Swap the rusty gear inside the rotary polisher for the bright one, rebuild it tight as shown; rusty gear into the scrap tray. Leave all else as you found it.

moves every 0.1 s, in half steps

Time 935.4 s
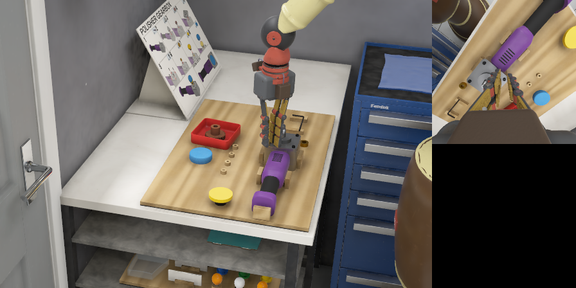C528 R538707653500600500417500444015e609564633

hold
hold
hold
R502498501500502500485
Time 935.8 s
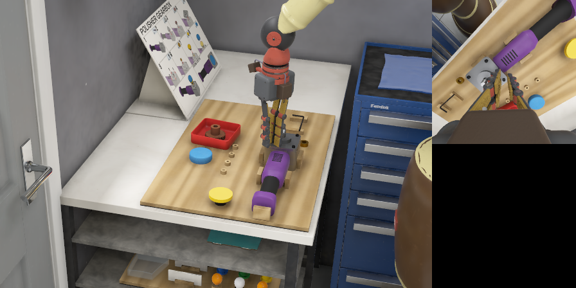C528 R538707653500600500422500438015e609564632

hold
hold
hold
hold
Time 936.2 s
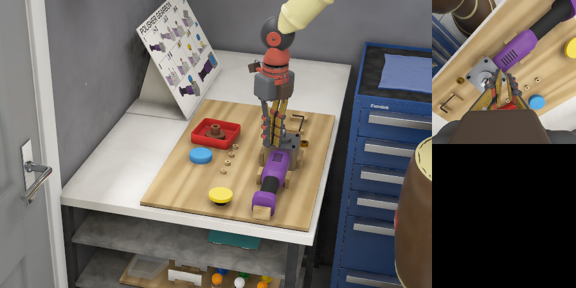C528 R538708653500600500421500438008e608564632

hold
hold
hold
R503496499499506502500
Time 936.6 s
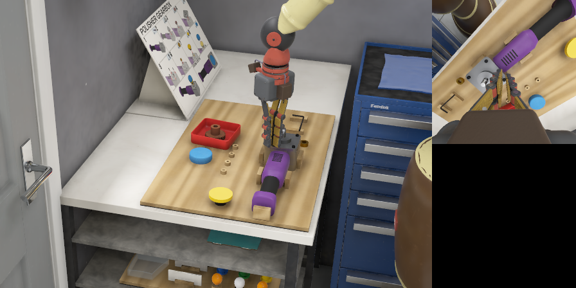C528 R538708653500600500421500438007e608564632

R499496497499546502500
R497496498500590500500
R495496497500614500500
R496496500500618500500
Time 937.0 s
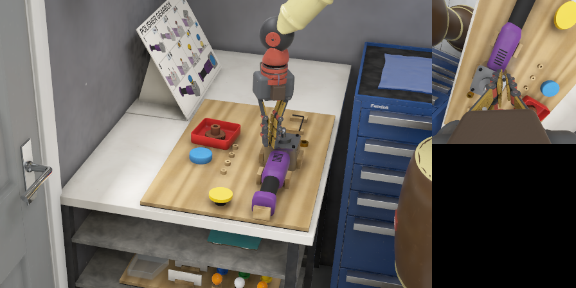C528 R537708653500600500401500484007e608565632

R496496500500620500500
R496496502500620500500
R496496502499620502500
R498496503499620502500
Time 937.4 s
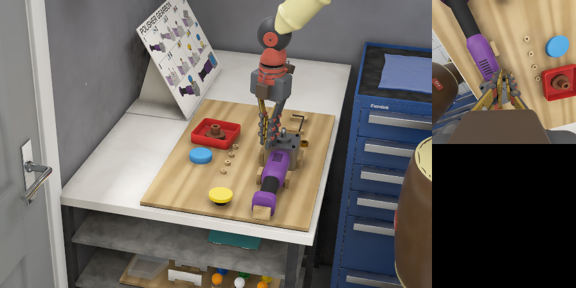C528 R536708653500600500422500563007e607565633

R500496504500620500500
R501496506500620500500
R501496506500620500500
R503496507500620500500
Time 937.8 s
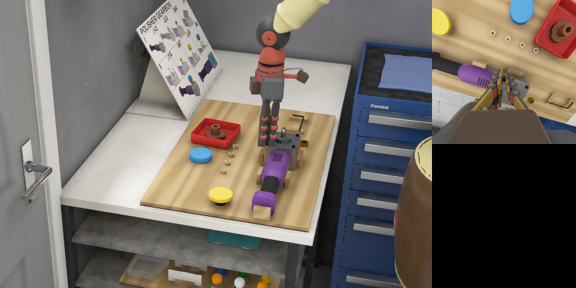C528 R535708654500600500495500600007e607565633

R504496505500620500500
R506496506500620500500
R507496504500620500500
R508496503500612500500
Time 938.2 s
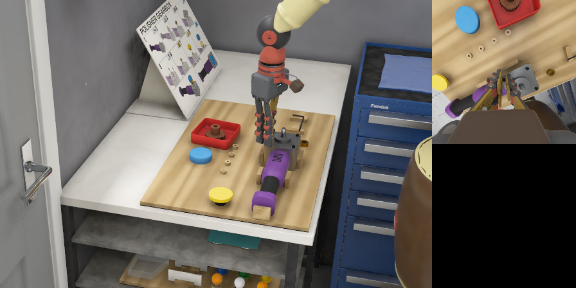C528 R535708656500600500571500571007e607565634

R506496502500574500500
hold
R503496499499506502500
hold
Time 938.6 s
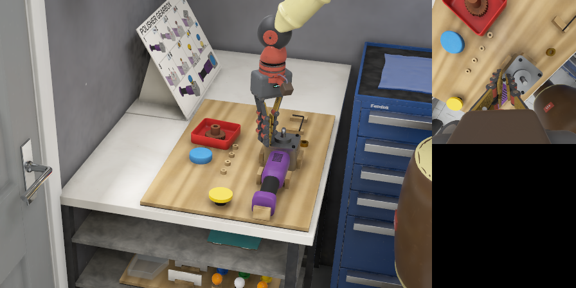C528 R536708656500600500590500544007e607565634

hold
R503496499500500500510
R503496499500500500508
hold
hold
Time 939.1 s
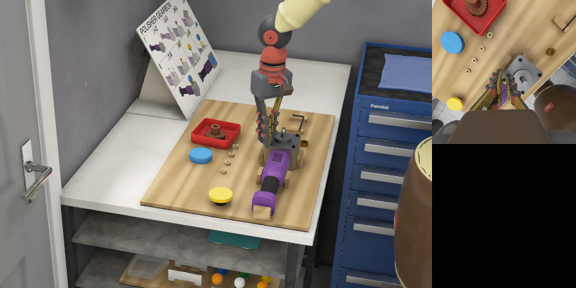C528 R536708656500600500590500544009e607565634

hold
hold
R503498499500474500500
R499498497500430500500
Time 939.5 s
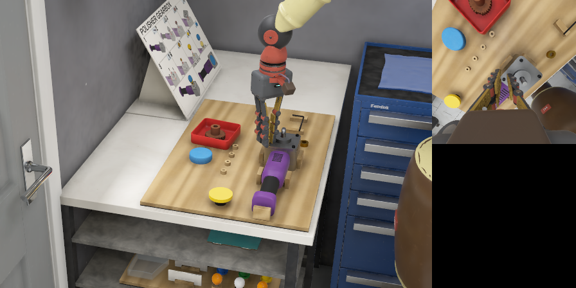C528 R536707656500600500584500554015e608565634

R496498495500396500500
R496498495500382500500
R499498494500380500500
R500498496500380500500
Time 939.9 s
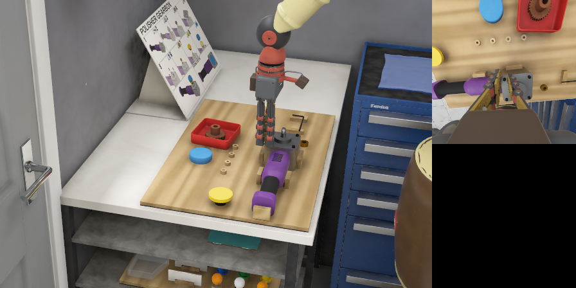C528 R535707654500600500518500598015e607565633

R502498494500380500500
R503498495500380500500
R506498494500380500500
R508498495500380500500
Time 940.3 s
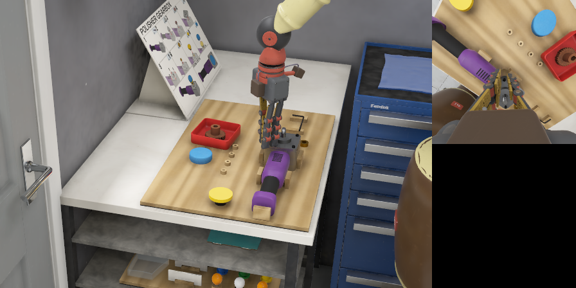C528 R535707653500600500439500579015e607565633

R508498495500380500500
R508498498500380500500
R508498498500380500500
R510498499500380500500
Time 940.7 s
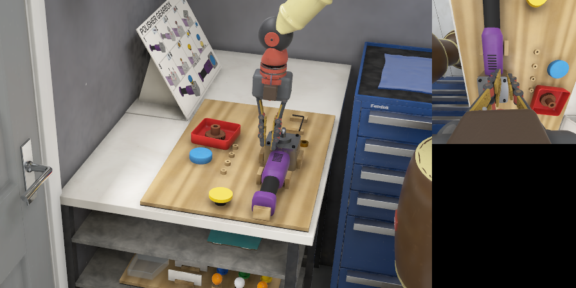C528 R537707651500600500400500508015e608565632

R508498505499380502500
R508498510499380502500
R506498506500406500500
R503498502500450500500
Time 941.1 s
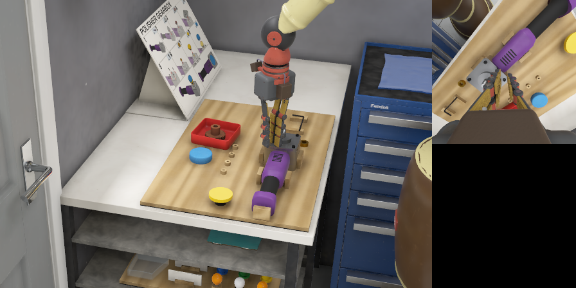C528 R538707653500600500420500440015e609564632

R503498499500484500500
hold
R503498499
R502498501500502500485
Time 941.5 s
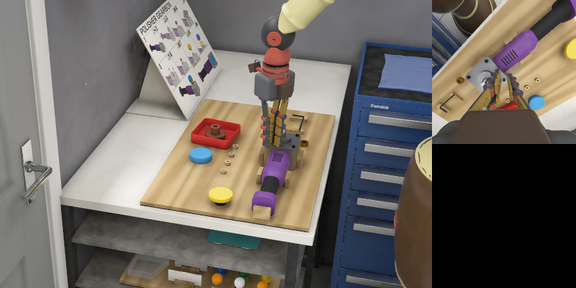C528 R538707653500600500422500438015e609564632

hold
hold
hold
hold
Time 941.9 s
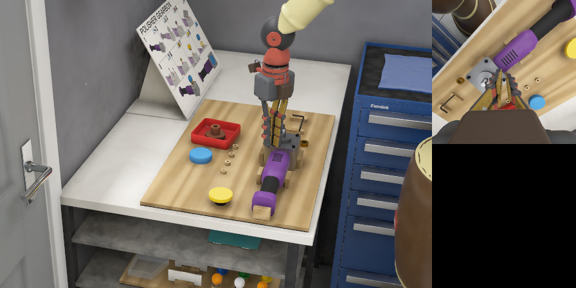C528 R538708653500600500421500438008e609565632

hold
hold
hold
hold
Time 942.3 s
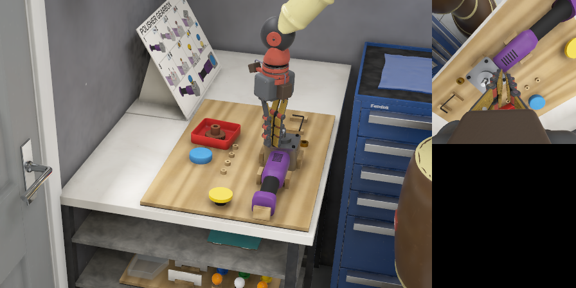C528 R538708653500600500421500438007e609565632

hold
R503496499499506502500
R498496499499546502500
R497496498500590500500
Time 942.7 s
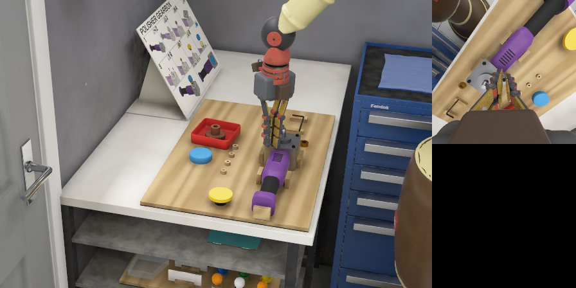C528 R537708653500600500410500455006e609564632

R495496497500614500500
R496496500500618500500
R494496501500620500500
R496496502500620500500
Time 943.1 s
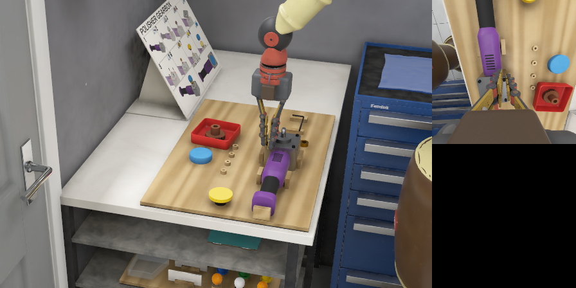C528 R536708653500600500407500536006e608565632

R498496503500620500500
R497496505499620502500
R498496506500620500500
R501496506500620500500
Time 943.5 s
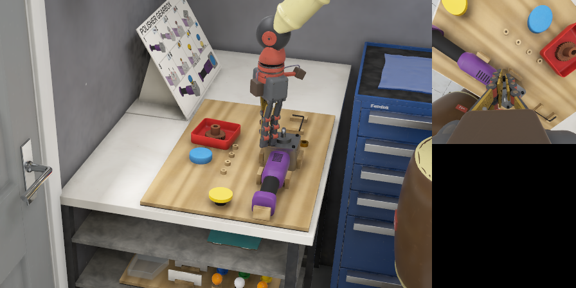C528 R535708654500600500465500594006e607565633

R501496506500620500500
R503496507500620500500
R506496506500620500500
R507496504500620500500
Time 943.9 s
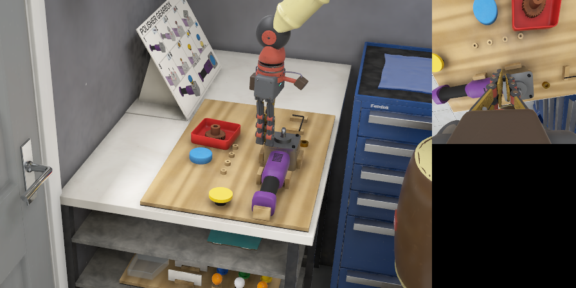C528 R535708655500600500546500589006e607566634

R507496504500620500500
R508496503500612500500
R506496502500572500500
R504496498500530500500
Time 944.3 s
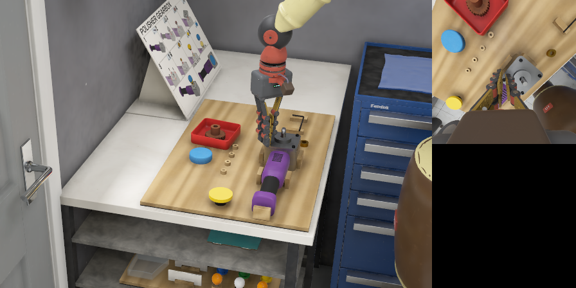C528 R536708656500600500590500544006e608565634

hold
hold
R503496499500498500510
R503496499500498500508
hold
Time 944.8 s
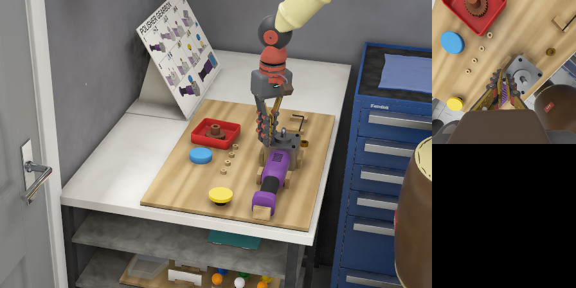C528 R536708656500600500590500544006e608565634

hold
hold
hold
R501498498500492500500
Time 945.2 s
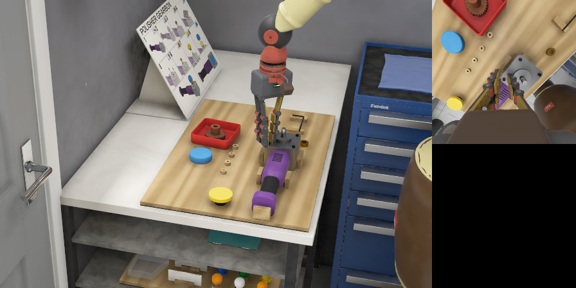C528 R536707656500600500590500544016e608565634

R499498497500454500500
R498498496500410500500
R498498496500386500500
R498498496500380500500
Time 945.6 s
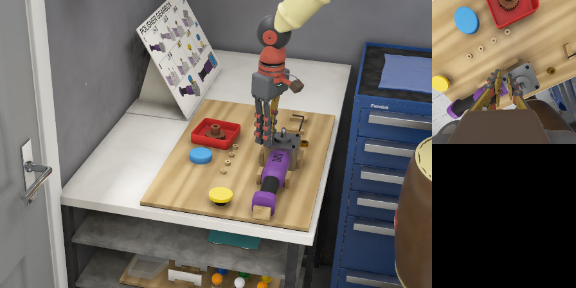C528 R535707655500600500557500582014e607565633

R500498496500380500500
R502498494500380500500
R504498493500380500500
R504498493500380500500
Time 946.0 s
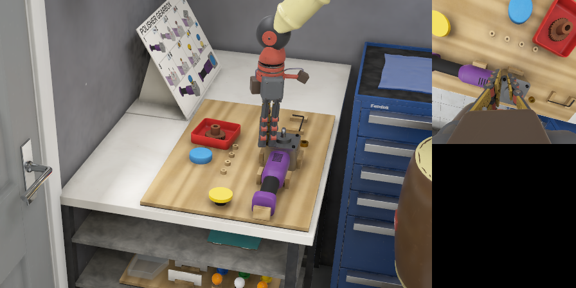C528 R535707654500600500477500597014e607565633

R506498494500380500500
R507498497500380500500
R508498498499380502500
R508498498499380502500
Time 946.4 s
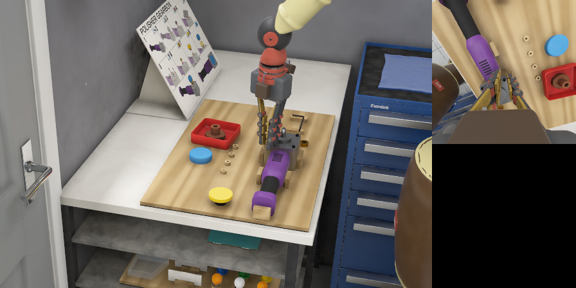C528 R536707653500600500412500547014e608565632

R510498499500382500500
R508498503500380500500
R505498510502380501500
R507498512500386500500
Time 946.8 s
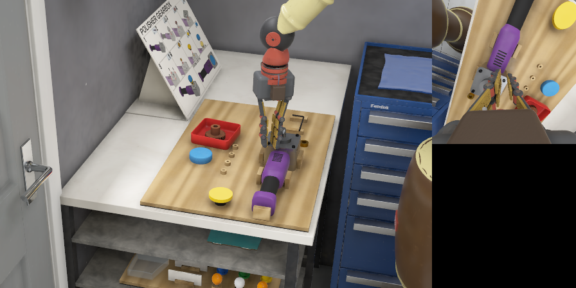C528 R537707652500600500406500467014e608565632

R507498504500426500500
hold
R501498498499494502500
hold
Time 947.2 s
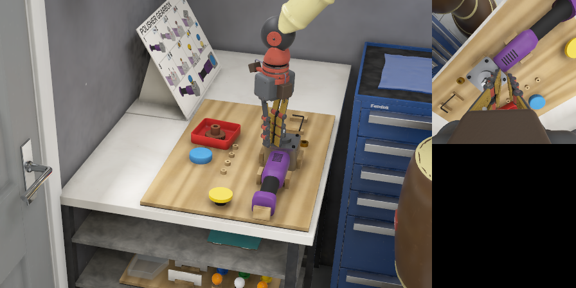C528 R538707653500600500422500438014e609565632

hold
R503498499500502500500
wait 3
R502498501500500500486
hold
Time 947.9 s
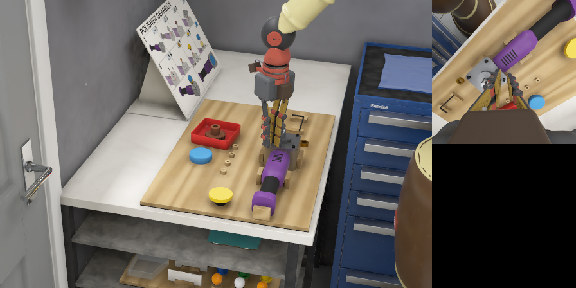C528 R538707653500600500422500438014e609565632

hold
hold
hold
hold
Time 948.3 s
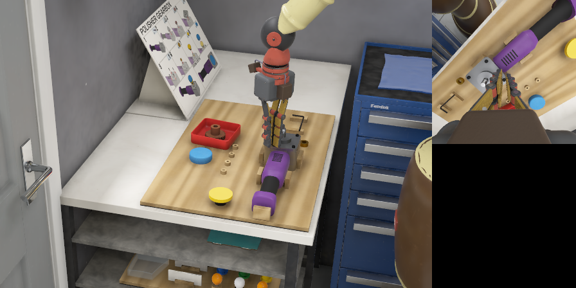C528 R538708653500600500422500438007e609565632

hold
hold
hold
hold
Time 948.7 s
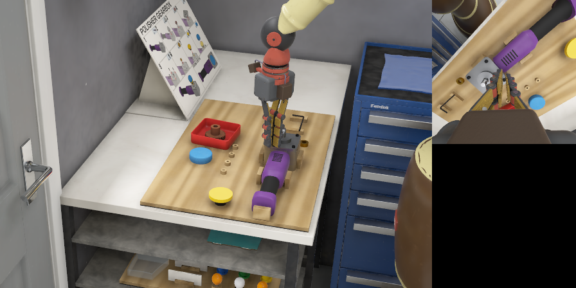C528 R538708653500600500422500438006e609565632

R500496500500524500500
R498496499500570500500
R497496498500604500500
R496496500499618502500
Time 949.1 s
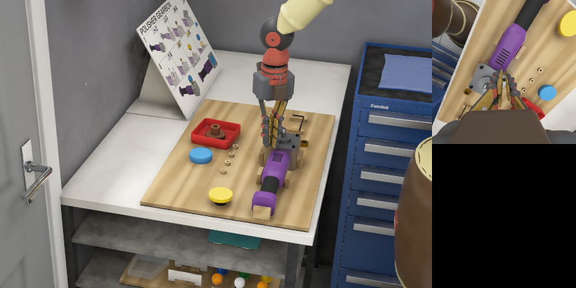C528 R537708653501600500403501474006e608565632

R496496500499620502500
R496496502500620500500
R496496502500618500500
R497496505500620500500
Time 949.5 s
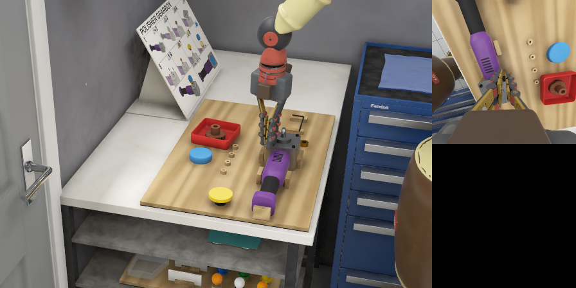C528 R536708653500600500416500554006e607565633

R498496506500620500500
R500496507500620500500
R501496506500620500500
R503496507500620500500
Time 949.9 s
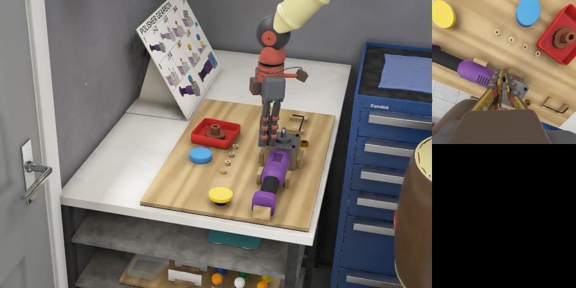C528 R535708654500600500485500599006e607566633

R504496505500620500500
R506496506500620500500
R507496504500620500500
R508496503500620500500
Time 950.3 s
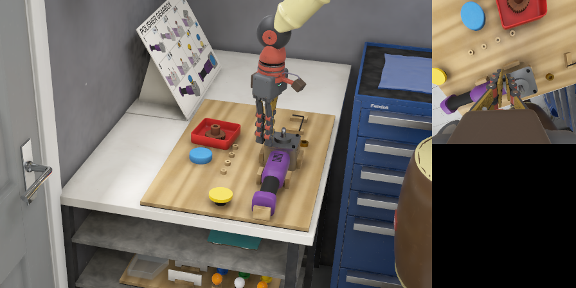C528 R535708656500600500563500577006e607565634

R508496503500594500500
R504496500500550500500
hold
hold
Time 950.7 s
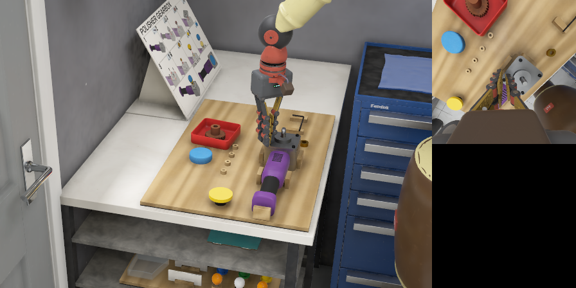C528 R536708656499600500590500544006e608565634

hold
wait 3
R504496498498502499510
R504496498498502499506
R504496498500500500500
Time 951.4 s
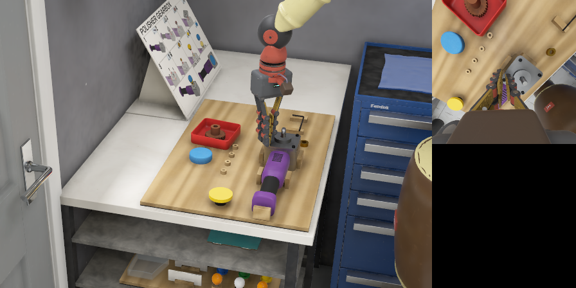C528 R536708656500600500590500543008e608565634

Re485500502
hold
hold
R501494503
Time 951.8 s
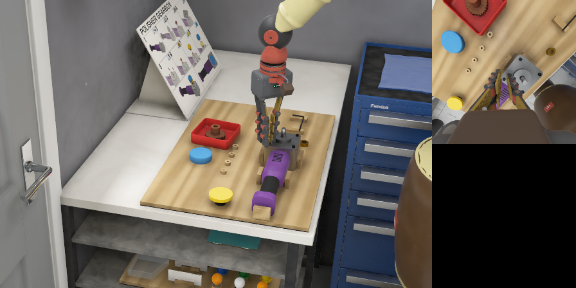C528 R536707656500600500590500544012e607565634

R503486502499502502500
R506470506498512503500
R510456511496524507500
R513446520491542511500
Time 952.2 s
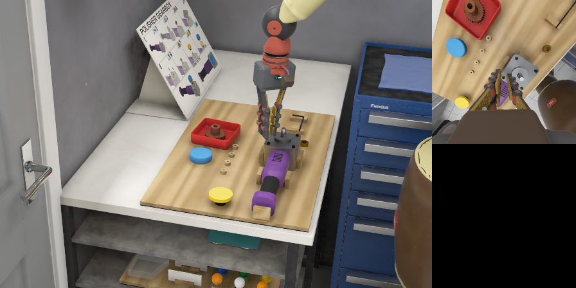C528 R537701657496600498594504533012e611562633

R520448532485562512500
R525458542478580512500
R530470550475594513500
R533484552474600512500
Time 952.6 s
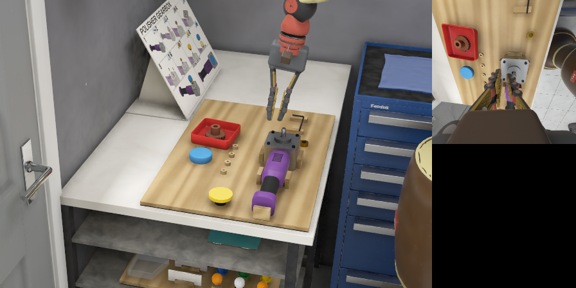C528 R542694666483598489596514475012e622558636

R533490552472602511500
R534498550470602507500
R532502551470602507500
R532506551469600504500
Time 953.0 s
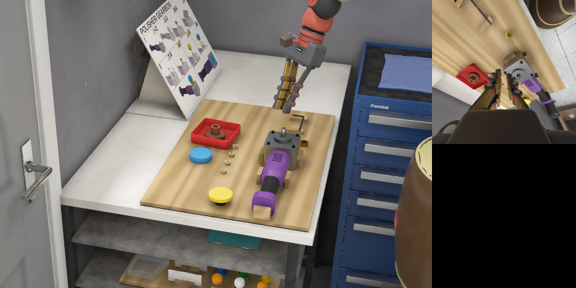C528 R548694676468594485554505416012e629557640

R534508550469598504500
R534512550469598504500
R534514550469596504500
R534516548468594506500
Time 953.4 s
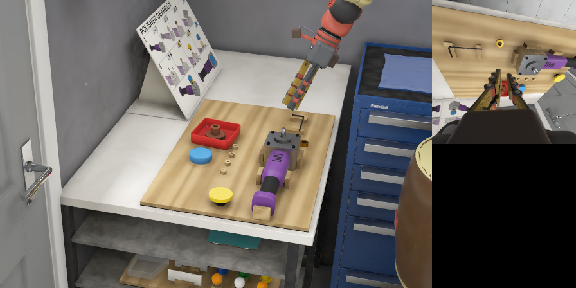C528 R554697687456589490489483402012e633557644

R534518548466594505500
R534522548467594503500
R533522549467592503500
R534526550467590503500
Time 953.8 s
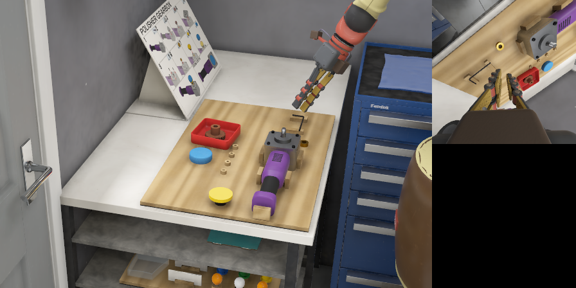C528 R560702697450587499434461436012e634559649

R534528550466590505500
R535536546467586503500
R533542542469582504500
R527542536475570503500
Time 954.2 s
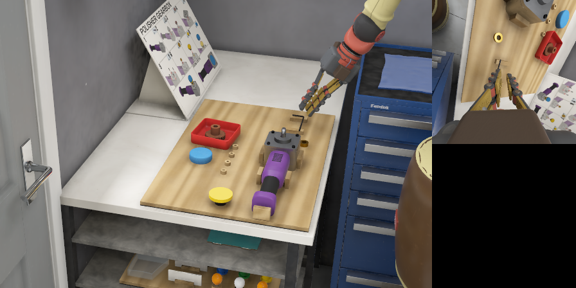C528 R567710707449586508414450494012e633562655

R521540527477554502500
R515532517486536500500
R509522508491522499500
R505510503497510501500
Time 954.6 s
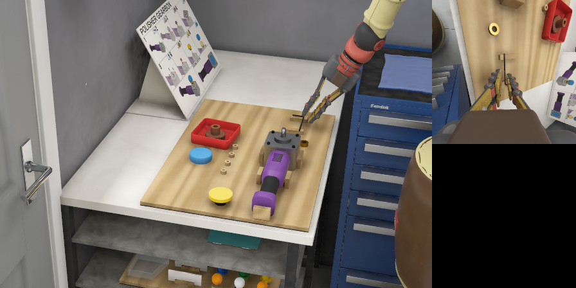C528 R569717711451587511415450519012e631566661

hold
hold
hold
hold
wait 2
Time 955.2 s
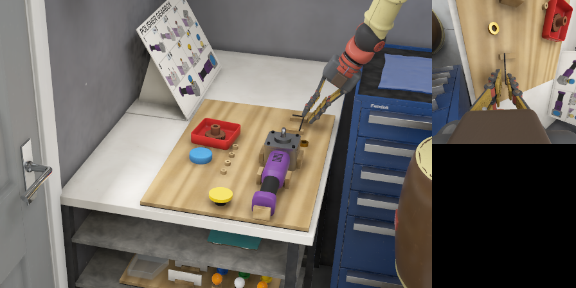C528 R569717711451586511416450519012e631566661

R500496496
hold
hold
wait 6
R492506497
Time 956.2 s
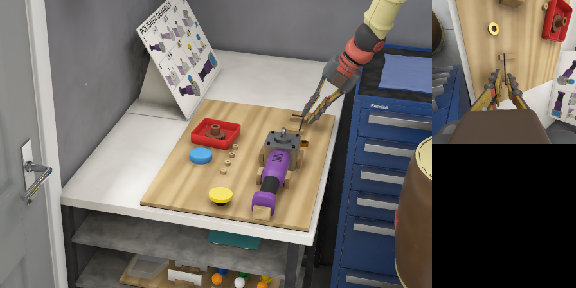C528 R569717711451586511416450519012e631566661

R484516499
R483522501
R486518503500500500500
R494510498
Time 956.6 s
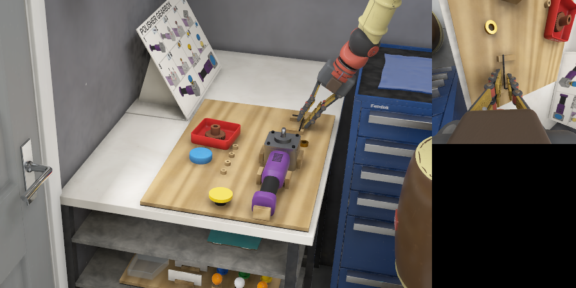C528 R566721712451587511416450519012e628570664

hold
hold
hold
hold
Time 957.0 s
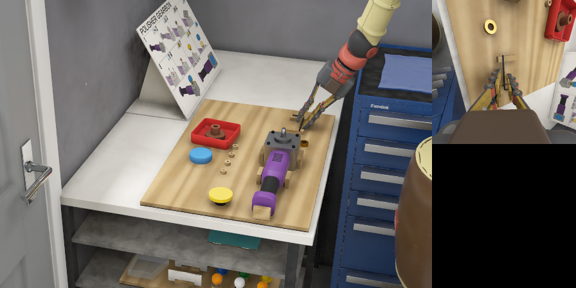C528 R565722712451586511416450519012e627570664

R501496498500500500488
hold
hold
hold
